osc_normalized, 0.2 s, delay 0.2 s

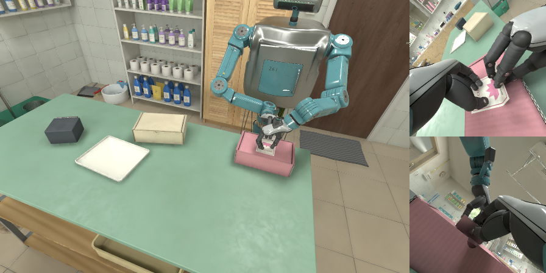R 532 -4 878, 87 4 -50, 50 2 87, 0, tips 15 39 124, 22 51 126, 4 51 124. L 587 -7 869, 1 0 -100, -25 97 0, 28, tips 14 -25 124, 21 -68 125, 4 -67 125. Base. Camera 1326 -79 1465, -75 -21 -63, -29 96 3

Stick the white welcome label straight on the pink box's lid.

[-0.001, -0.001, 0.003, 0.000, 0.000, 0.000, 1.00, -0.003, -0.027, 0.013, 0.003, 0.016, 0.007, 0.000, 0.000, 0.000, 0.000, 0.000, 0.000, 0.000, 0.000, 0.000, 0.41, 0.000, 0.000, 0.000, 0.000, 0.000, 0.000, 0.001, -0.006, -0.006, 0.000, 0.000, 0.000]
